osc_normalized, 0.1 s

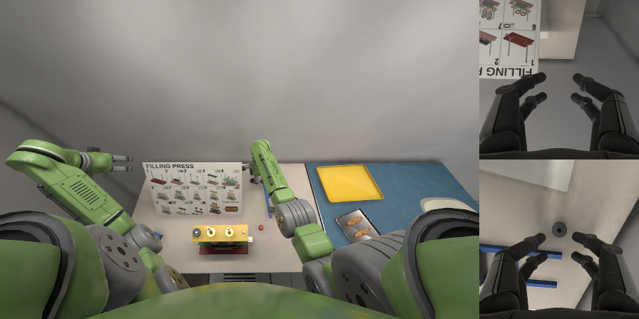R 522 -96 888, 0 -1 -100, 97 24 0, 41, tips 18 -28 146, 18 28 147, -18 28 146, -18 -28 147. L 440 461 1152, 50 0 -87, 0 100 0, 41, tips 18 29 147, 18 -29 147, -18 -29 146, -18 29 146. Base. Camera 105 1 1677, 56 0 -83, -1 -100 0

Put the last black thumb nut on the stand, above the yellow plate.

[0.000, 0.000, 0.000, 0.000, 0.000, 0.000, 0.35, 0.000, 0.000, 0.000, 0.000, 0.000, 0.000, 0.000, 0.000, 0.000, 0.000, 0.000, 0.000, 0.000, 0.000, 0.000, 0.000, 0.000, 0.000, 0.34, 0.000, 0.000, 0.000, 0.000, 0.000, 0.000, 0.000, 0.000, 0.000, 0.000, 0.000, 0.000, 0.000, 0.000, 0.000]
